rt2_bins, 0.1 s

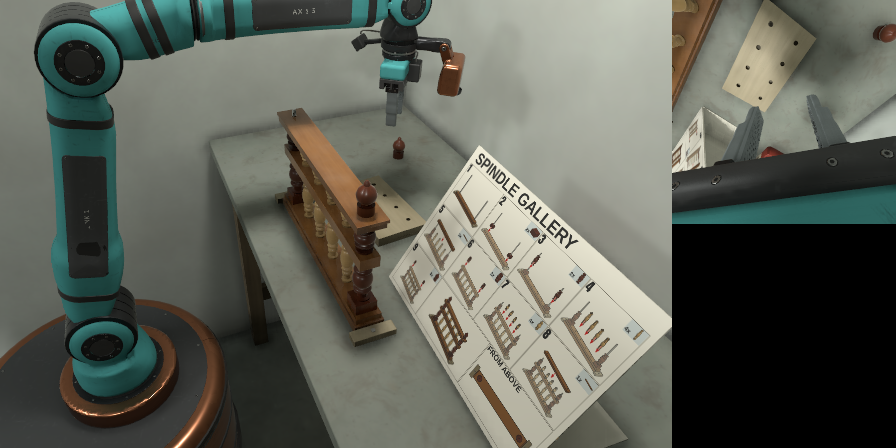R 719 99 224, -1 -1 -100, 46 89 -1, 49. Camera 413 -864 718, 15 78 -61, 98 -19 0

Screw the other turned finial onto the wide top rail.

0 135 146 117 128 128 156 141
